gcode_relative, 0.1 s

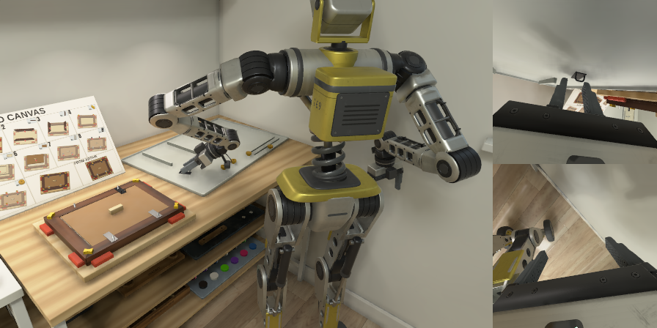R 112 -308 -15, -1 -20 -98, 11 -97 20, 110. L 319 405 28, 23 76 -60, -96 29 0, 29. Base. Camera -826 439 637, 86 -20 -46, -21 -98 4

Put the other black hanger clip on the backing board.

T2 G91 G1 X0.0 Y-1.8 Z2.5
